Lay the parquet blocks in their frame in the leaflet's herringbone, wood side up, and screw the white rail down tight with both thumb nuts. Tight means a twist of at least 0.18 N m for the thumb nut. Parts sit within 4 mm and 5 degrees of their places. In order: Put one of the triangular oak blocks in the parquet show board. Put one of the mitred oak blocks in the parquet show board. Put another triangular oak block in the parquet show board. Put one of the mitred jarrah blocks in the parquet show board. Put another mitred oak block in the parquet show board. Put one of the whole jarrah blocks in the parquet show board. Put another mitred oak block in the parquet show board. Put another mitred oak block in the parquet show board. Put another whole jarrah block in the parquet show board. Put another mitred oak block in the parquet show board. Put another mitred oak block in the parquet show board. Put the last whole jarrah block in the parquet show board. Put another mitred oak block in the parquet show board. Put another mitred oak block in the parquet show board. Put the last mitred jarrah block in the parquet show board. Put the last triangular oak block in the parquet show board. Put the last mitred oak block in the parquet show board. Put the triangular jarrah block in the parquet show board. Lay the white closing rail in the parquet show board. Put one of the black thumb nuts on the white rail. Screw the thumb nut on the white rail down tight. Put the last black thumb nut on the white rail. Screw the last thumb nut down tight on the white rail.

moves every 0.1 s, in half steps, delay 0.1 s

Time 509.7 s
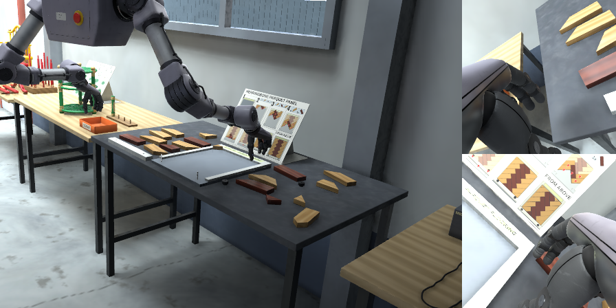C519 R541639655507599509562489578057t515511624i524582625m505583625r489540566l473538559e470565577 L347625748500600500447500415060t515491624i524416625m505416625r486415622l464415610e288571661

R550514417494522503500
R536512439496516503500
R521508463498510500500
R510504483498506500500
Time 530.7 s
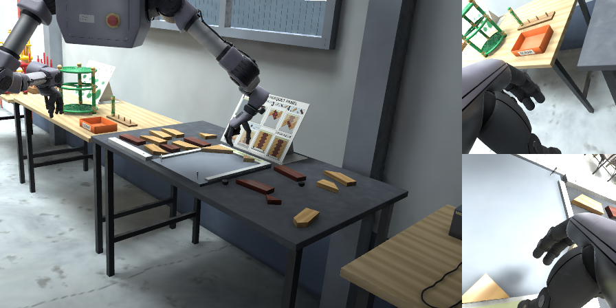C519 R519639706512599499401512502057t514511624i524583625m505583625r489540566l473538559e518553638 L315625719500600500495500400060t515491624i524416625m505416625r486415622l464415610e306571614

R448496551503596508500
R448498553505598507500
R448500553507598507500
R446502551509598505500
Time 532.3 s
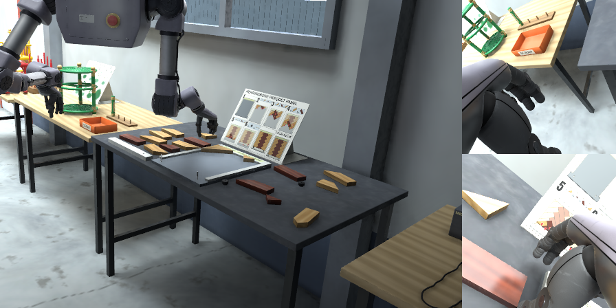C519 R483642743505600505573493568057t515510624i524583625m505583625r489540566l473538559e447589644 L314625719500600500495500400060t515491624i524416625m505416625r486415622l464415610e306572614

R502498500500500500500
hold
R500500500
B496507500
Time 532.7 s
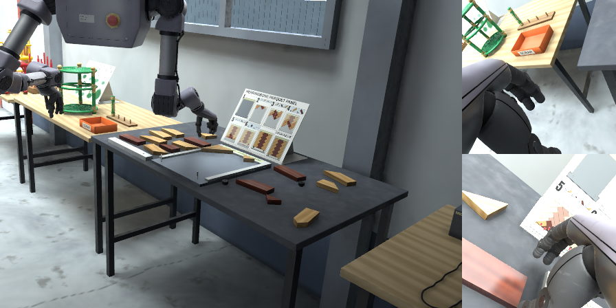C519 R483642743505600505573493568057t515510624i524583625m505583625r489540566l473537559e447589644 L314625719500600500495500400060t515491624i524416625m505416625r486415622l464415610e306572614

B489519500
B482532500
B476542501
B473549501
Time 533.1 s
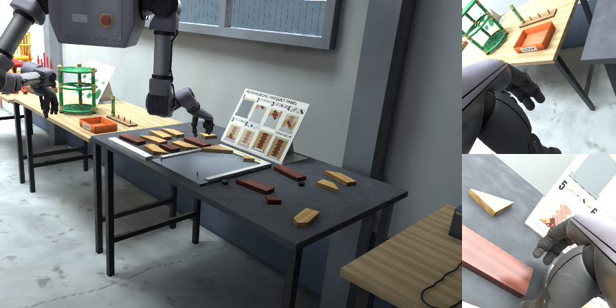C519 R473642738505600505573493568057t515510624i524583625m505583625r489540566l473537559e435589637 L305625715500600500495500400060t515491624i524416625m505416625r486415622l464415610e294572608

B472552501
B474548500
B477540500
B483529500
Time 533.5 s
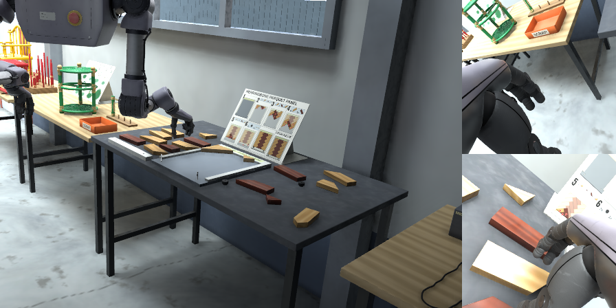C519 R450642727505600505573493568057t515510624i524583625m505583625r489540566l473538559e413589627 L282625703500600500495500400060t515491624i524416625m505416625r486415622l464415610e272571597

B490517501
hold
hold
hold
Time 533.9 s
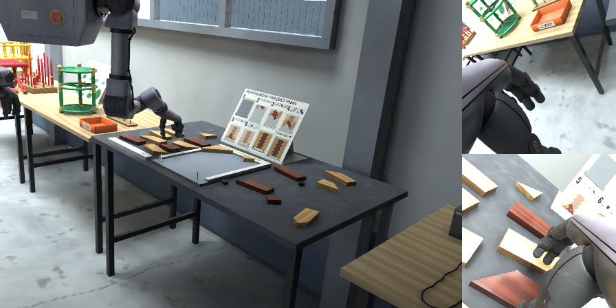C519 R444642724505600505573493568057t515510624i524583625m505583625r489540566l473537559e409589625 L276625700500600500496500400060t515491624i524416625m505416625r486415622l464415610e268571595

hold
hold
hold
hold
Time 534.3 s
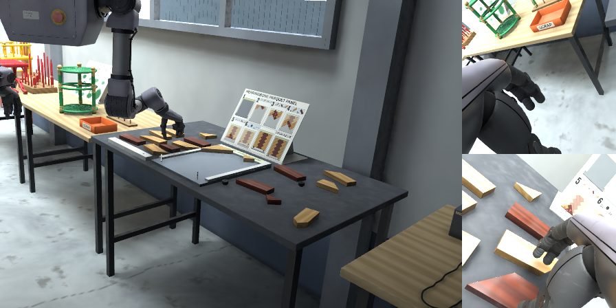C519 R445642724505600505573493568057t515510624i524583625m505583625r489540566l473537559e409589625 L276625700500600500496500400060t515491624i524416625m505416625r486415622l464415610e268572595

R501520496
R503540492
R503546492
R501544494
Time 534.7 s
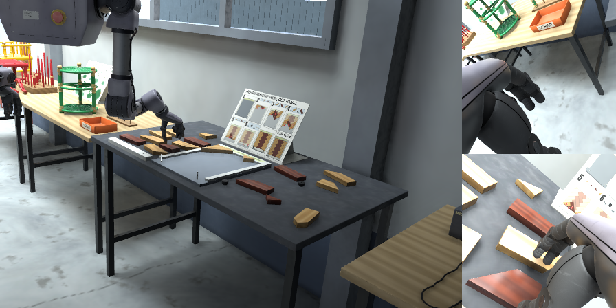C519 R445647723505600505573493568057t515510624i524583625m505583625r489540566l473538559e410589625 L276625700500600500496500400060t515491624i524416625m505416625r486415622l464415610e268572595

R500538498
R500532500t500503500i500498500m500498500
R500522500t501504500m500499500
R500514500t501509500i500496500m500496500r500500499l500500499
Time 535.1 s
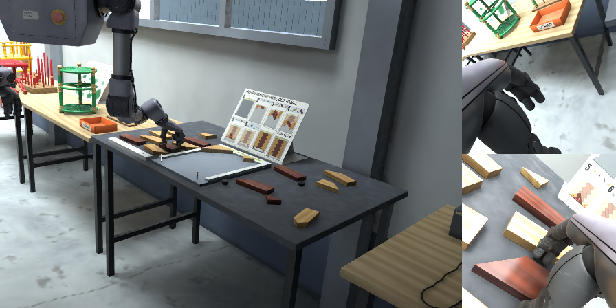C519 R445655723505600505573493568055t515512624i524582625m505582625r489540566l473538559e410589626 L276625700500600500496500400060t515491624i524416625m505416625r486415622l464415610e268572595

R500506500t500502500i500498500m500497500r500500501l500500501
Rt500503500i500495500m500495500r500500501l500500501
Rt500499500m500495500
Ri500499500m500499500
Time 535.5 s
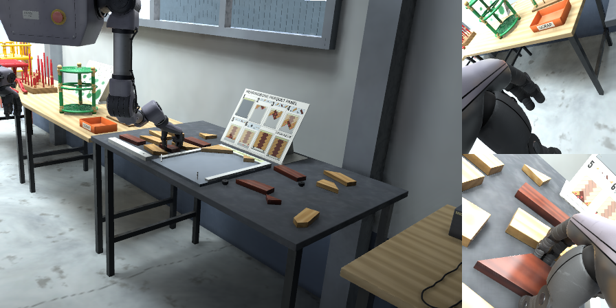C519 R445656723505600505573493568047t515516624i523578625m505578626r489540566l473537560e411589626 L276625700500600500496500400060t515491624i524416625m505416625r486415622l464415610e268572595

Rt500507499i500498500m500498499r500500499l500500499
Rt501516497i500495499m500495498r500500497l500500497
Rt501520497i499492499m500492498
R500498500r500500497l500500497
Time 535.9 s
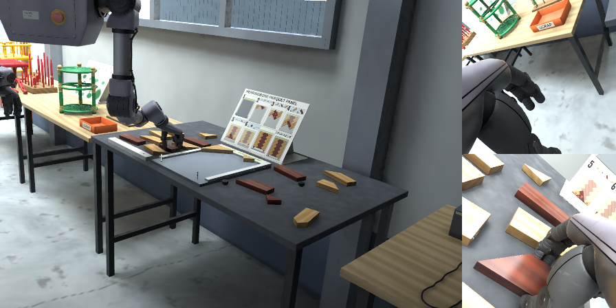C519 R445656723505600505573493568045t515518624i523577625m505578625r489540564l473538557e411589626 L276625700500600500496500400060t515491624i524416625m505416625r486415622l464415610e268572595

R500490500t501519497i499490499m500490498r500500497
R500480500r500500497l500500498
R500462500r500500497l500500498
R504448499
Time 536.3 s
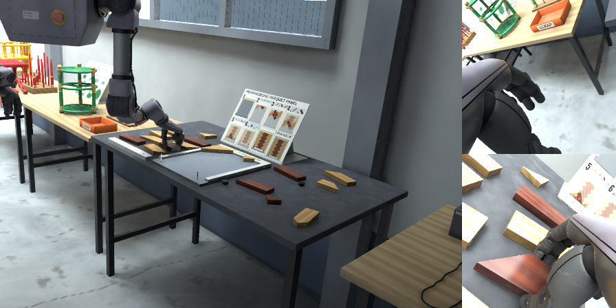C519 R445652722505600505573493568044t515518624i523577626m505577625r489540560l473538555e410589625 L276625700500600500496500400060t515491624i524416625m505416625r486415622l464415610e268572595

R529456492500508500500t502519496r500501497l500501498
R558470480500518500500
R589476470500528500500
R608476462500534500500r500501499l500501498
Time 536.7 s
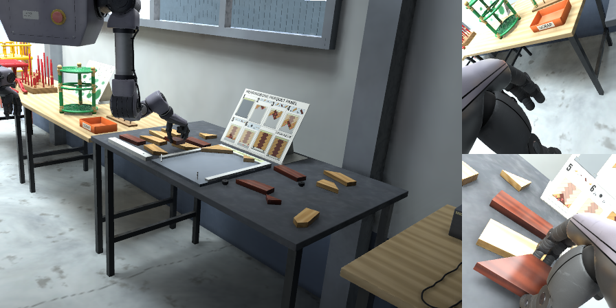C519 R456644719506600505581493559044t515518624i523577626m505577625r488541557l473538553e419588622 L276625700500600500496500400060t515491624i524416625m505416625r486415622l464415610e268571595

R614478461498536500500
R616480461498538500500
R616486461500538500500r500501499l500501499
R618492458500538498500
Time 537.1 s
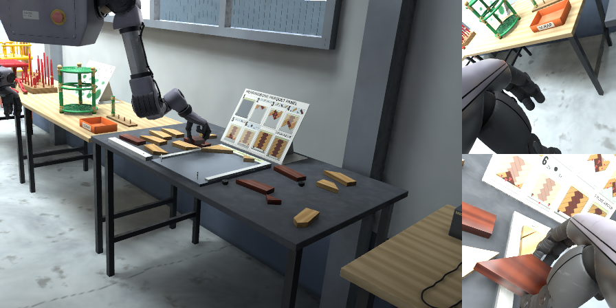C519 R481640710506600503594494534044t515518624i523577626m505577625r488542556l472540551e439583620 L276625700500600500496500400060t515491624i524416625m505416625r486415622l464415610e268571595

R618498458498538498500
R618502460498538498500
R604504466500534498500
R589508470500530500500
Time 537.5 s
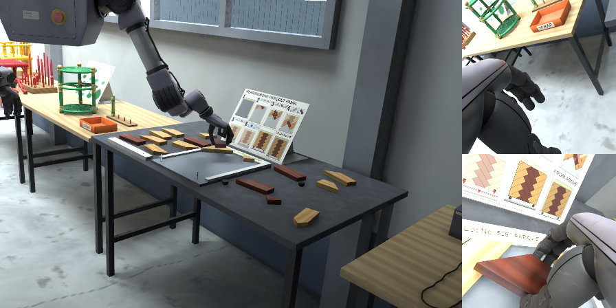C519 R505640701507600501599493508044t515518624i523577626m505577625r488543556l472540550e455576621 L276625700500600500496500400060t515491624i524416625m505416625r486415622l464415610e268571595

R565508475500522500500
R542504484500514498500
R519502493
R506502499
